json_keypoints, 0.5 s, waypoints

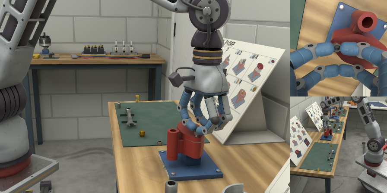R 391 -568 100, 0 -1 -100, 53 85 0, 7, tips 19 -13 131, 18 10 131, -18 6 130, -18 -6 129. Camera -215 -723 343, 87 42 -26, 44 -90 2
{"arm": {"points": [391.2, -567.6, 220.1, 384.1, -579.7, 100.1, 398.4, -556.7, 100.0], "thumb": [18.7, -13.1, 131.1], "index": [18.4, 9.9, 131.1], "middle": [-18.4, 5.8, 129.6], "ring": [-18.4, -6.0, 129.4]}}

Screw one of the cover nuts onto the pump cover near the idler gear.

{"arm": {"points": [386.8, -572.7, 219.6, 378.7, -578.8, 99.6, 395.1, -567.4, 99.6], "thumb": [18.7, -5.0, 127.0], "index": [18.4, -0.8, 125.0], "middle": [-18.4, -2.2, 125.5], "ring": [-18.4, 2.0, 125.3]}}
